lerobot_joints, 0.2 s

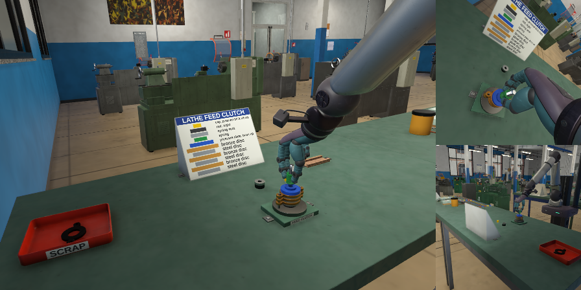R joints 11 13 -2 122 -4 9 6, 494 -85 104, 0 0 -100, 97 -26 0, 15, tips 15 31 124, 24 60 125, 6 62 125, -10 43 56, -22 42 51. Torso joints 680. Base. Camera 73 385 395, 80 -50 -32, -54 -84 -3
{"j1.pos": 10.7, "j2.pos": 12.8, "j3.pos": -2.2, "j4.pos": 121.6, "j5.pos": -4.4, "j6.pos": 8.8, "j7.pos": 6.5, "grip.pos": 16, "thumb_x.pos": 15.3, "thumb_y.pos": 30.8, "thumb_z.pos": 123.9, "index_x.pos": 23.9, "index_y.pos": 60.4, "index_z.pos": 125.0, "middle_x.pos": 5.8, "middle_y.pos": 61.5, "middle_z.pos": 124.9, "ring_x.pos": -10.1, "ring_y.pos": 43.3, "ring_z.pos": 55.7, "little_x.pos": -21.9, "little_y.pos": 42.0, "little_z.pos": 51.2, "t1.pos": 680.5, "forward.pos": 0.0, "left.pos": 0.0, "turn_left.pos": 0.0}

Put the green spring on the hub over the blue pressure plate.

{"j1.pos": 10.2, "j2.pos": 14.1, "j3.pos": -2.8, "j4.pos": 122.2, "j5.pos": -4.7, "j6.pos": 6.8, "j7.pos": 6.8, "grip.pos": 1, "thumb_x.pos": 16.3, "thumb_y.pos": 43.5, "thumb_z.pos": 120.1, "index_x.pos": 22.8, "index_y.pos": 55.1, "index_z.pos": 123.5, "middle_x.pos": 5.6, "middle_y.pos": 54.9, "middle_z.pos": 122.2, "ring_x.pos": -10.0, "ring_y.pos": 42.9, "ring_z.pos": 55.6, "little_x.pos": -21.4, "little_y.pos": 41.3, "little_z.pos": 51.5, "t1.pos": 680.5, "forward.pos": -0.1, "left.pos": 0.1, "turn_left.pos": 0.0}
